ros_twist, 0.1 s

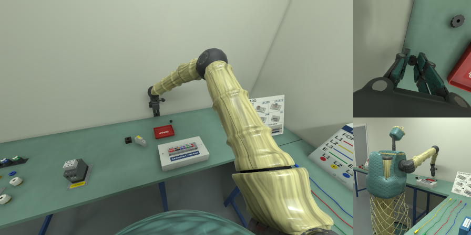R 962 -100 73, 23 -1 -97, -97 2 -23, 21. Base. Camera 133 -26 675, 75 -23 -62, -30 -96 0

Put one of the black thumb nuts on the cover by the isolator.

twist: {linear: {x: -0.083, y: 0.005, z: 0.214}, angular: {x: -0.11, y: -0.07, z: 0.64}}
gripper: {position: 0.012}
cmd_vel: {linear: {x: 0.000, y: 0.000}, angular: {z: 0.00}}
